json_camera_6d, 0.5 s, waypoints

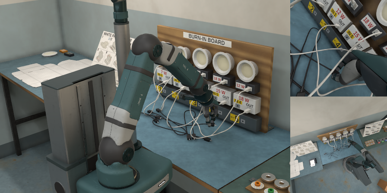R 288 114 1680, 10 94 34, 61 -32 72, 4, tips 16 33 124, 16 59 126, 7 45 63. Base. Camera 802, -5 -92 -38
{"arm": {"position": [0.288, 0.114, 1.680], "rotation": [-0.782, -0.134, 0.608, 0.615, -0.324, 0.719], "gripper": 0.004, "thumb": [0.016, 0.033, 0.124], "index": [0.016, 0.059, 0.126], "middle": [0.007, 0.045, 0.063]}, "base": [0.000, 0.000, 0.000]}

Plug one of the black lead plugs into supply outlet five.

{"arm": {"position": [0.260, 0.126, 1.611], "rotation": [-0.752, -0.146, 0.642, 0.651, -0.317, 0.690], "gripper": 0.000, "thumb": [0.015, 0.044, 0.121], "index": [0.017, 0.046, 0.122], "middle": [0.007, 0.045, 0.063]}, "base": [0.000, 0.000, 0.000]}
